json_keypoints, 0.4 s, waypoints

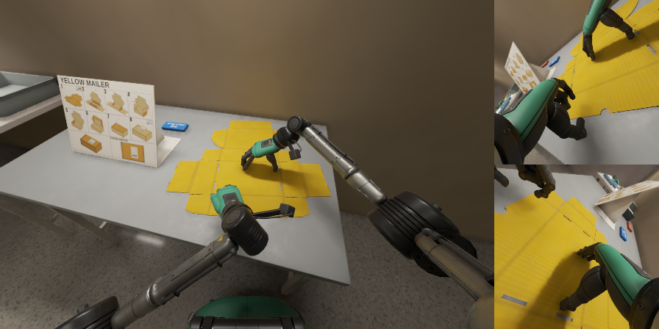R 576 -47 795, 2 3 -100, 8 100 3, 96, tips 15 -13 122, 21 106 124, 4 107 125, -13 107 122, -28 104 102. L 394 49 816, 16 15 -98, -93 -30 -20, 27, tips 16 -18 111, 16 -76 112, 6 -44 74, -10 -41 66, -22 -39 59. Base. Head 0 38. Camera 150 0 1270, 69 0 -73, 0 -100 0
{"right": {"points": [573.2, -51.1, 914.5, 571.3, -105.2, 792.7, 580.9, 10.3, 796.4], "thumb": [15.4, -13.5, 121.6], "index": [21.1, 105.7, 124.2], "middle": [4.0, 106.9, 125.0], "ring": [-12.5, 106.7, 121.6], "little": [-28.2, 104.4, 102.2]}, "left": {"points": [374.8, 30.8, 932.8, 372.3, 41.5, 811.0, 416.1, 55.8, 820.4], "thumb": [15.7, -17.9, 110.7], "index": [15.7, -76.3, 111.9], "middle": [6.1, -43.6, 73.8], "ring": [-10.1, -40.6, 65.8], "little": [-21.6, -39.3, 59.4]}, "base": [0.0, 0.0, 0.000], "head": [0.001, 0.664]}

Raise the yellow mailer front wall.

{"right": {"points": [572.0, -51.3, 898.2, 567.8, -105.5, 778.0, 576.6, 3.9, 778.5], "thumb": [19.2, -8.3, 122.7], "index": [21.1, 105.6, 124.2], "middle": [6.0, 88.0, 127.1], "ring": [-12.6, 106.7, 121.6]}, "left": {"points": [381.4, 31.2, 904.9, 374.5, 44.5, 783.7, 417.1, 59.9, 791.7], "thumb": [16.1, -19.1, 106.6], "index": [16.9, -72.4, 106.7], "middle": [6.1, -43.6, 74.2], "ring": [-10.1, -39.6, 66.2], "little": [-20.5, -39.3, 59.8]}, "base": [0.2, -0.1, 0.000]}
